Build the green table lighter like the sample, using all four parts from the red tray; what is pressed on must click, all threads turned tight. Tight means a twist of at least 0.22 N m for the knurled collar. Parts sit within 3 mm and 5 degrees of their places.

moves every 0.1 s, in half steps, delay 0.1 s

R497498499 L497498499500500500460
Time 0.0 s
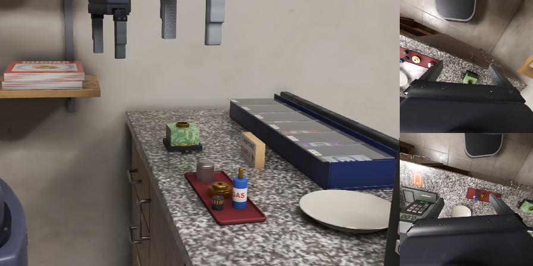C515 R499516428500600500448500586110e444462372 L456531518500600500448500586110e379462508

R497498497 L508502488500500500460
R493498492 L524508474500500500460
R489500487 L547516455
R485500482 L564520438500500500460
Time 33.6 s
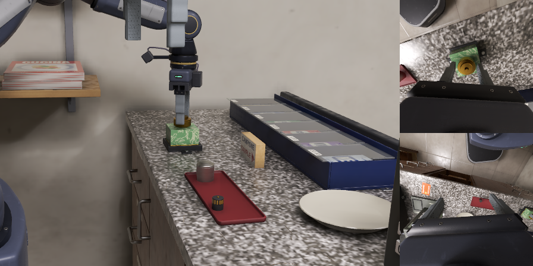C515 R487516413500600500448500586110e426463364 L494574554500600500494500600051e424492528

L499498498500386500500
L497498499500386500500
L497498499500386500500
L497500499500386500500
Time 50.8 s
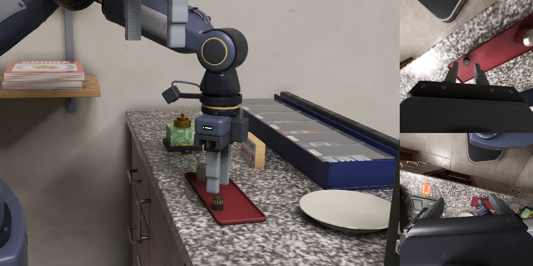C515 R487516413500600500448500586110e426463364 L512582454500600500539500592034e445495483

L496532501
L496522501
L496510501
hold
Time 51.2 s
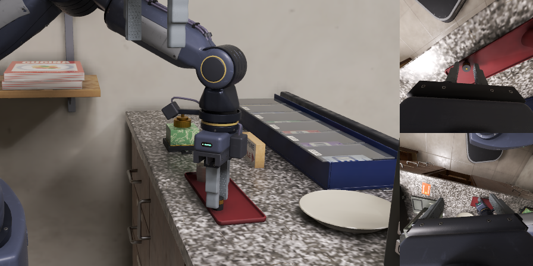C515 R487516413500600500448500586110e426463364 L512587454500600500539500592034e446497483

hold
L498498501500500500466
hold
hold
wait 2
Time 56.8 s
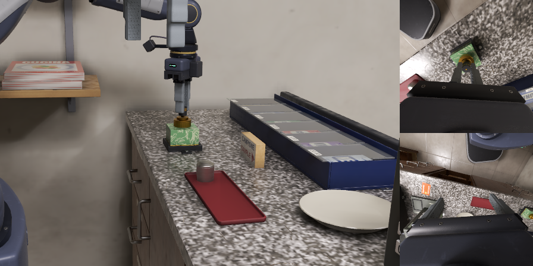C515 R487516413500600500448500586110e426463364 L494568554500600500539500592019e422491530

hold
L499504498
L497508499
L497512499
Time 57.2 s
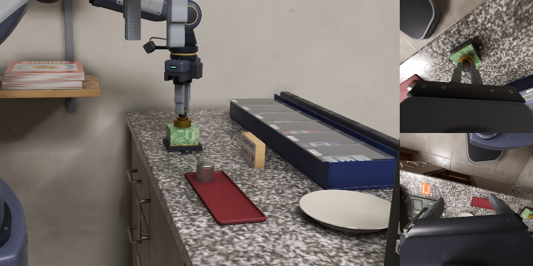C515 R487516413500600500448500586110e426463364 L494569554500600500539499592019e422491530

L497516499
L497520499
L497522499
hold
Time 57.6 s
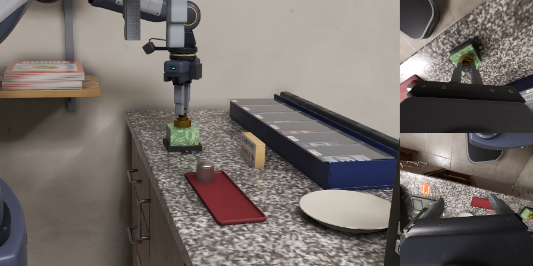C515 R487516413500600500448500586110e427463364 L494569554501600500539499592019e422491530

hold
hold
L499508498
L499500498498500501515
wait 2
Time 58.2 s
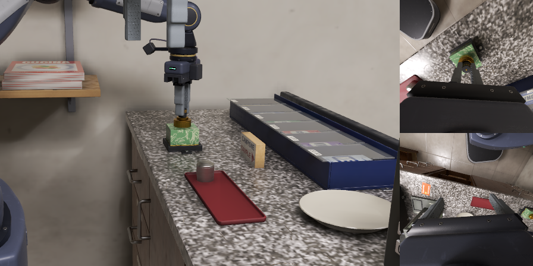C515 R487516413500600500448500586110e427463364 L494569554500600500539500592019e422491530

hold
L497498499
hold
L497494499500500500520
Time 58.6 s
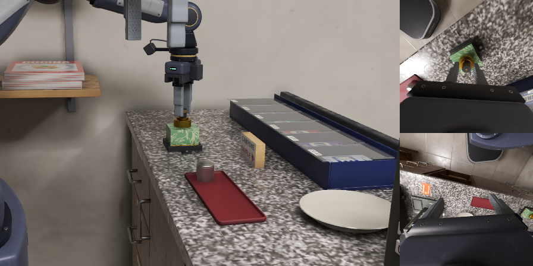C515 R487516413500600500448500586110e426463364 L495569554500600500539500592034e422491530

L498478494500498500500
L501458485500496500500
L509450454500492500500
L515456424500490500500
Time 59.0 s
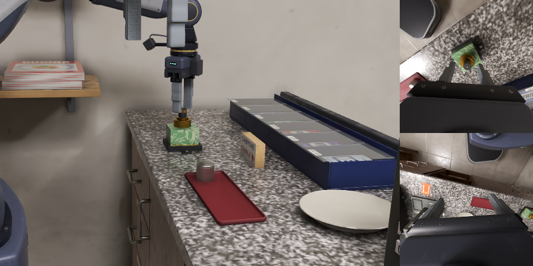C515 R487516413500600500448500586110e426463364 L495564552500600500537500593054e422488527

L520478403500490500500
L521498396500488500500
L521514394500488500500
L520520392500490500500
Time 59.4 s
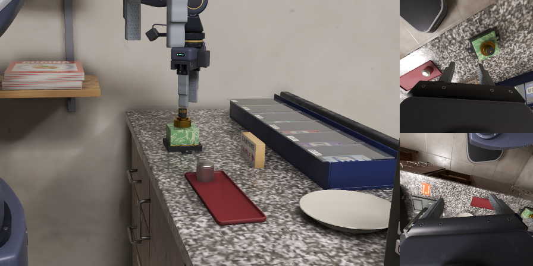C515 R487516413500600500448500586110e426463364 L499561532500600500530500596054e424484519

L519522395500490500500
L519524397500490500500
L520528399500490500500
L520530403500490500500
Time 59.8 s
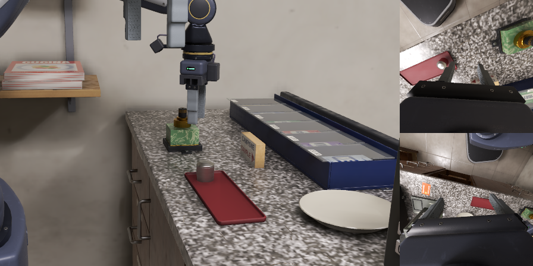C515 R487516413500600500448500586110e426463364 L504566509500600500522500597054e430484510

L516532415499490498500
L511534432497490499500
L506532457498492501500
L502528478500494500500
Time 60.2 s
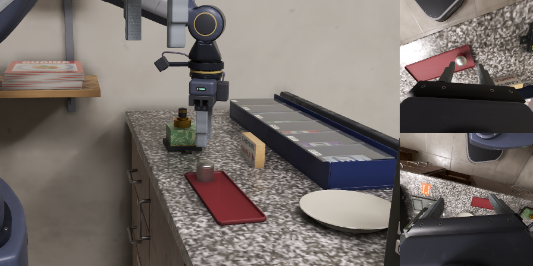C515 R487516413500600500448500586110e426463364 L507573493500600500515500599054e435487503

L500514494
L497504499
hold
hold
hold
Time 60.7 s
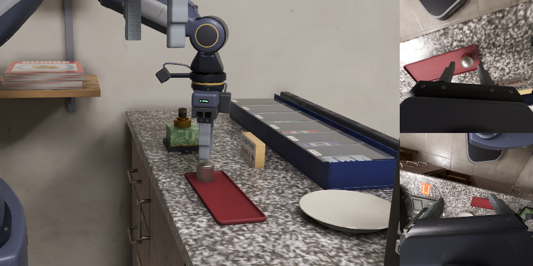C515 R487516413500600500448500586110e426463364 L508576491500600500513500599054e436487502

hold
hold
L497498503
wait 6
L497514499500500500496
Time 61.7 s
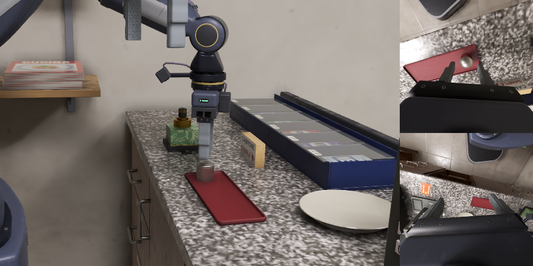C515 R487516413500600500448500586110e426463364 L508576492500600500513500599054e436487502

L497530499
L498538501
L499532503
L496526501
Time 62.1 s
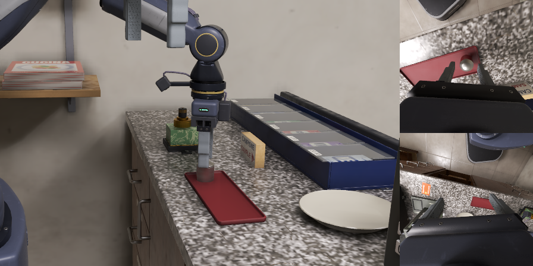C515 R487516413500600500448500586110e426463364 L508582492500600500513500599050e438490502

L496520501
L498510501
hold
hold
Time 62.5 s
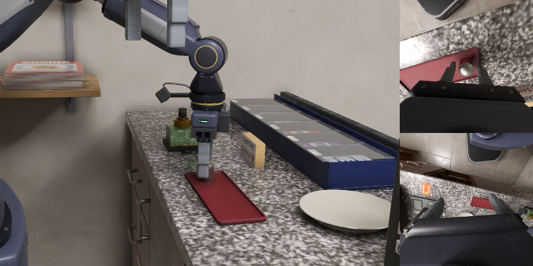C515 R487516413500600500448500586110e426463364 L508586492500600500513500599050e439491502

L497498499500500500460
L497498499500500500460
L498498501499500498460
hold
L496498501500500500460
hold
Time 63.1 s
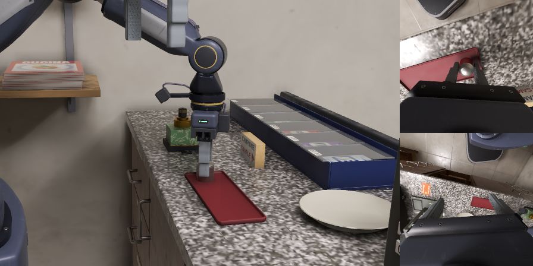C515 R487516413500600500448500586110e426463364 L508586492500600500513500599035e439491503

hold
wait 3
L499476503
L496450508
L491426529
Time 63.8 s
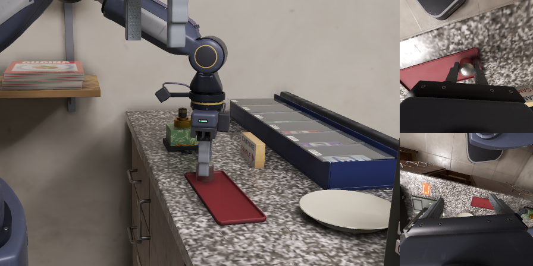C515 R487516413500600500448500586110e426463364 L508583492500600500513500599034e437489503

L485420552
L482428577
L478444591
L474462603
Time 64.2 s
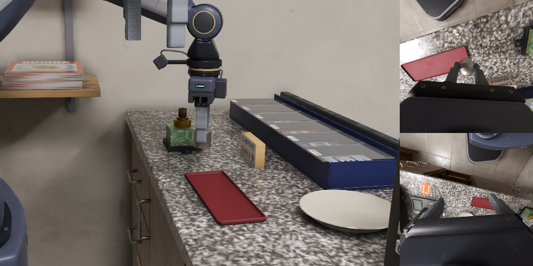C515 R487516413500600500448500586110e426463364 L505567504500600500513500599034e430484509

L475472605
L476478607
L476480607
L475480610
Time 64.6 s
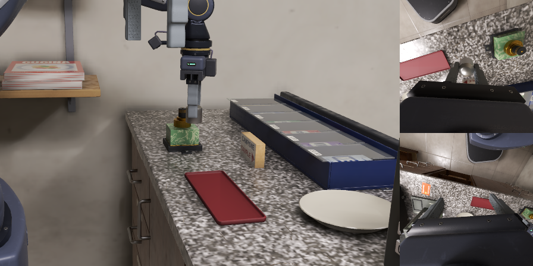C515 R487516413500600500448500586110e426463364 L500562527500600500513500599034e424484518

L474480603
L477486594
L480492580
L488500554
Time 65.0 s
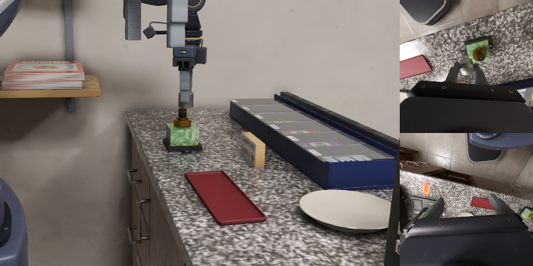C515 R487516413500600500448500586110e426463364 L496559548500600500513500599034e422487525

L492502535
L495502515
hold
hold
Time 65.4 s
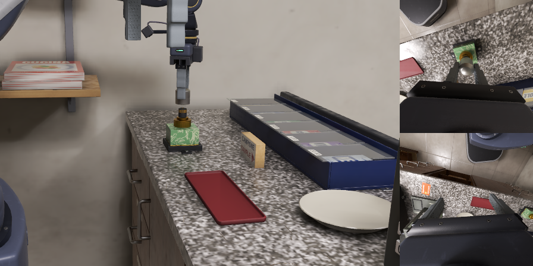C515 R487516413500600500448500586110e426463364 L494559555500600500513500599034e422488527

hold
L497500499
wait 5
L499498498
hold
hold
hold
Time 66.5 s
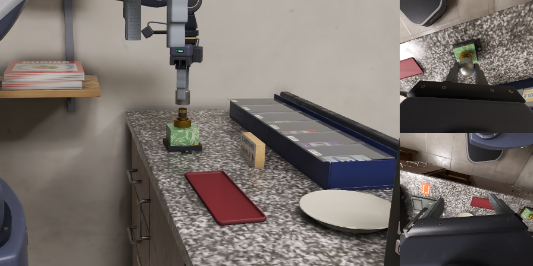C515 R487516413500600500448500586110e426463364 L495559554500600500513500599034e422488526

L497498499
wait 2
L497510497
L497522497
L497528499
L497528499
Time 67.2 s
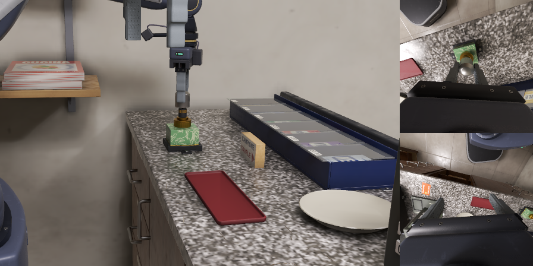C515 R487516413500600500448500586110e426463364 L494563554500600500513500599034e422489527

L497526499
L498522501
L498516501
L497512499
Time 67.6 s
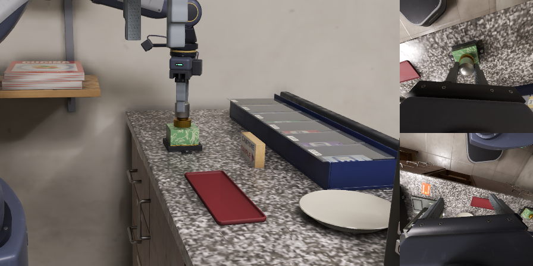C515 R487516413500600500448500586110e426463364 L495568554500600500513500599034e423490528

L497510499
L497512499
L497514499e501510508
L497516499
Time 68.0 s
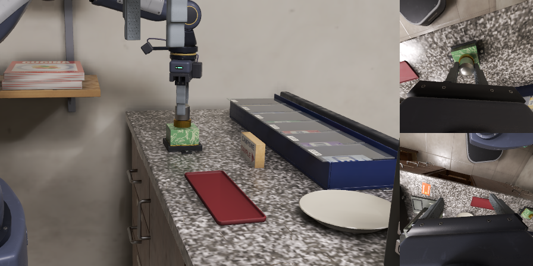C515 R487516413500600500448500586110e426463364 L495569554501600500513499599035e423490528

hold
hold
L497506497
L497500497498500501516
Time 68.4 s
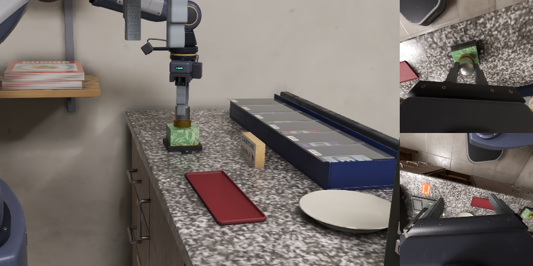C515 R487516413500600500448500586110e427463364 L495569554500600500513500599034e423491529

L497498497
hold
hold
hold
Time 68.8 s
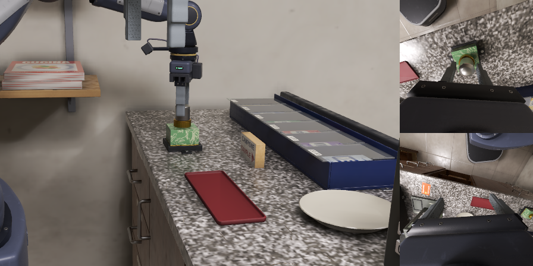C515 R487516413500600500448500586110e426463364 L494569554500600500513500599050e423491528

L498498501
L498494501500500500512
L497474499
L497446497
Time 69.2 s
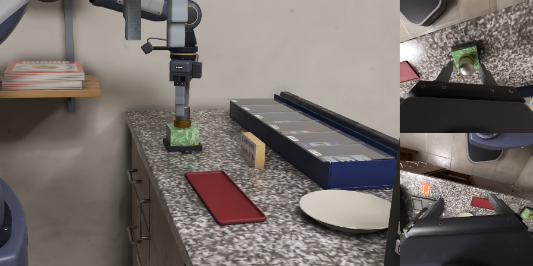C515 R487516413500600500448500586110e426463364 L494567554500600500513500599062e422490528

L488418492
L475406486
L454426474
L443454466
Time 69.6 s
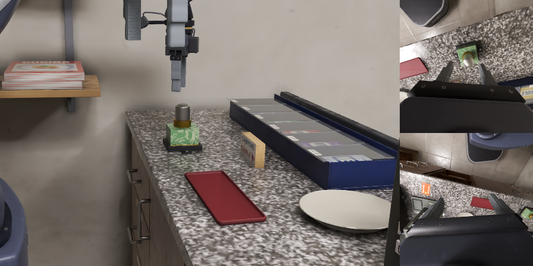C515 R487516413500600500448500586110e426463364 L489550551500600500513500599062e416482525

L448476468
L465488479
L481496490
hold
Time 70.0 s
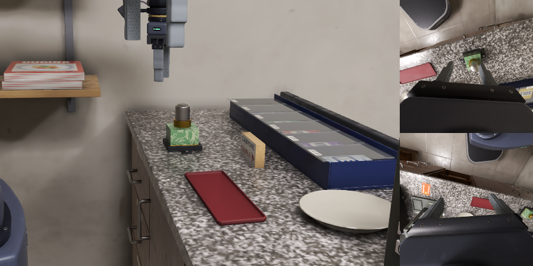C515 R487516413500600500448500586110e426463364 L482547546500600500513500599062e408476523

L497498499
hold
hold
hold
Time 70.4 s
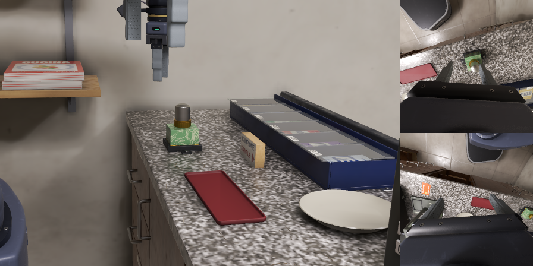C515 R487516413500600500448500586110e426463364 L482547546500600500513500599062e408476523

hold
hold
hold
hold
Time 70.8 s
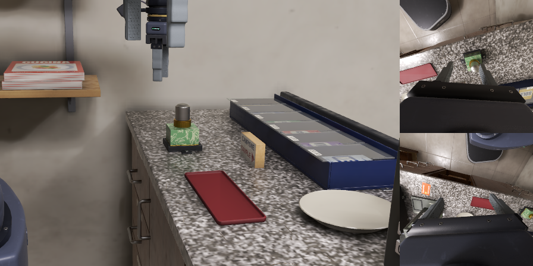C515 R487516413500600500448500586110e426463364 L482547546500600500513500599062e408476523

done
